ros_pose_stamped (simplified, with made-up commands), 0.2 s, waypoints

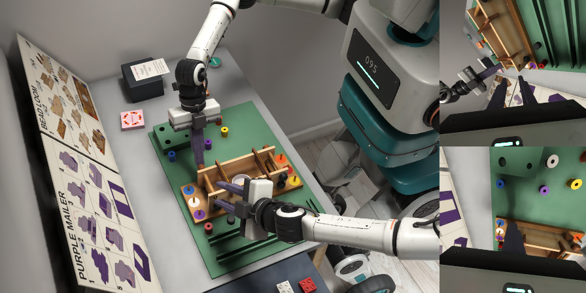R 557 -77 91, 5 33 -94, -100 -6 -7, 0. L 549 88 157, 29 -78 -56, 31 63 -72, 33. Base. Camera 758 681 1114, -20 -60 -78, -95 32 0
right_pose: {position: {x: 0.5570, y: -0.0769, z: 0.0908}, orientation: {x: -0.722, y: 0.671, z: 0.096, w: 0.137}}
right_gripper: {position: 0.0000}
left_pose: {position: {x: 0.5489, y: 0.0877, z: 0.1573}, orientation: {x: 0.076, y: 0.879, z: -0.425, w: 0.201}}
left_gripper: {position: 0.0325}
base: {forward: 0.0000, left: 0.0000, turn_left: 0.000}

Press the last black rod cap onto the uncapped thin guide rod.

right_pose: {position: {x: 0.5570, y: -0.0769, z: 0.0918}, orientation: {x: -0.722, y: 0.671, z: 0.096, w: 0.137}}
left_pose: {position: {x: 0.5479, y: 0.0876, z: 0.1748}, orientation: {x: -0.030, y: 0.895, z: -0.419, w: 0.150}}
